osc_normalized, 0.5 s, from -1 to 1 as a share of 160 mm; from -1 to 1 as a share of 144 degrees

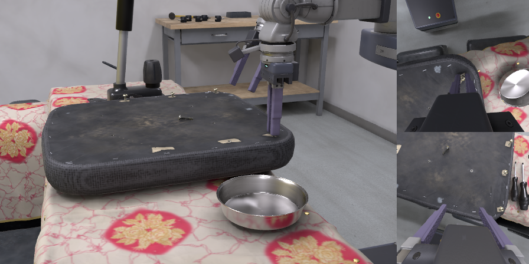R 596 -55 117, 46 10 -88, 21 -98 0, 80. L 638 228 89, 0 0 -100, 11 99 0, 12. Camera 1019 1029 378, -25 -91 -32, -96 27 -1

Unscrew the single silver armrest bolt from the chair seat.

[0.000, 0.000, 0.000, 0.000, 0.000, 0.000, -1.00, -0.005, -0.002, 0.000, 0.000, 0.000, -0.091, 0.56]
